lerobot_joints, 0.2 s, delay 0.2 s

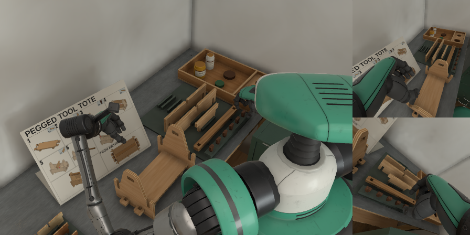R joints 33 71 -43 134 37 -61 44, 440 -198 212, 19 -3 -98, 94 30 17, 20, tips 15 22 125, 15 71 125, 6 44 74, -10 40 66, -21 39 59. L joints 21 40 13 113 75 -96 16, 438 269 317, -13 -48 -87, -97 26 1, 34, tips 15 -23 124, 21 -71 125, 4 -71 125, -12 -72 122, -27 -74 109. Torso joints 356. Base. Camera -311 471 1131, 63 -33 -70, -46 -89 0
{"right_j1.pos": 33.2, "right_j2.pos": 70.7, "right_j3.pos": -43.0, "right_j4.pos": 133.7, "right_j5.pos": 36.8, "right_j6.pos": -60.5, "right_j7.pos": 43.9, "right_grip.pos": 21, "right_thumb_x.pos": 15.1, "right_thumb_y.pos": 22.1, "right_thumb_z.pos": 124.6, "right_index_x.pos": 15.3, "right_index_y.pos": 71.3, "right_index_z.pos": 125.3, "right_middle_x.pos": 6.2, "right_middle_y.pos": 43.6, "right_middle_z.pos": 74.4, "right_ring_x.pos": -9.8, "right_ring_y.pos": 39.8, "right_ring_z.pos": 65.7, "right_little_x.pos": -21.3, "right_little_y.pos": 38.9, "right_little_z.pos": 59.2, "left_j1.pos": 21.1, "left_j2.pos": 40.4, "left_j3.pos": 12.7, "left_j4.pos": 113.1, "left_j5.pos": 75.2, "left_j6.pos": -95.9, "left_j7.pos": 16.3, "left_grip.pos": 35, "left_thumb_x.pos": 14.7, "left_thumb_y.pos": -22.5, "left_thumb_z.pos": 124.4, "left_index_x.pos": 21.0, "left_index_y.pos": -71.0, "left_index_z.pos": 125.0, "left_middle_x.pos": 4.1, "left_middle_y.pos": -71.3, "left_middle_z.pos": 125.3, "left_ring_x.pos": -12.4, "left_ring_y.pos": -72.2, "left_ring_z.pos": 121.6, "left_little_x.pos": -27.4, "left_little_y.pos": -74.0, "left_little_z.pos": 109.1, "t1.pos": 356.3, "forward.pos": 0.0, "left.pos": 0.0, "turn_left.pos": 0.0}

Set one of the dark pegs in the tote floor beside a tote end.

{"right_j1.pos": 31.2, "right_j2.pos": 65.7, "right_j3.pos": -42.7, "right_j4.pos": 131.9, "right_j5.pos": 28.7, "right_j6.pos": -68.3, "right_j7.pos": 60.6, "right_grip.pos": 21, "right_thumb_x.pos": 15.2, "right_thumb_y.pos": 22.2, "right_thumb_z.pos": 124.8, "right_index_x.pos": 14.6, "right_index_y.pos": 71.1, "right_index_z.pos": 125.5, "right_middle_x.pos": 6.0, "right_middle_y.pos": 43.5, "right_middle_z.pos": 74.5, "right_ring_x.pos": -9.6, "right_ring_y.pos": 39.9, "right_ring_z.pos": 65.8, "right_little_x.pos": -20.7, "right_little_y.pos": 38.9, "right_little_z.pos": 59.3, "left_j1.pos": 21.1, "left_j2.pos": 40.4, "left_j3.pos": 12.7, "left_j4.pos": 113.1, "left_j5.pos": 75.2, "left_j6.pos": -96.0, "left_j7.pos": 16.3, "left_grip.pos": 35, "left_thumb_x.pos": 14.7, "left_thumb_y.pos": -22.4, "left_thumb_z.pos": 124.7, "left_index_x.pos": 21.0, "left_index_y.pos": -71.1, "left_index_z.pos": 125.0, "left_middle_x.pos": 4.1, "left_middle_y.pos": -71.1, "left_middle_z.pos": 124.9, "left_ring_x.pos": -12.5, "left_ring_y.pos": -72.1, "left_ring_z.pos": 121.7, "left_little_x.pos": -27.3, "left_little_y.pos": -73.4, "left_little_z.pos": 109.0, "t1.pos": 355.9, "forward.pos": 0.0, "left.pos": 0.0, "turn_left.pos": 0.0}
